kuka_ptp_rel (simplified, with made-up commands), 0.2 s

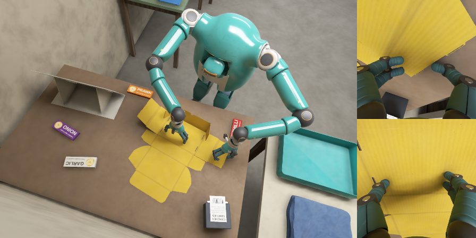R joints 88 24 -79 71 79 -77 -28, 514 7 18, 3 1 -100, -7 100 1, 114, tips 0 -67 146, 12 64 147, -12 65 146. L joints 56 72 -59 110 62 -65 6, 478 300 16, 28 -3 -96, -64 74 -21, 51, tips 0 37 132, 12 -31 131, -12 -31 130. Torso joints 463. Base. Camera 948 247 1146, -42 -22 -88, -56 83 5

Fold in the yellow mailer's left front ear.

R: GRIP(98.4)
L: PTP_REL {A1 -1.48, A2 1.98, A3 1.33, A4 1.91, A5 0.05, A6 3.13, A7 0.17}
L: GRIP(36.3)
L: SET_thumb({thumb_x 0.0, thumb_y -1.5, thumb_z -1.3})
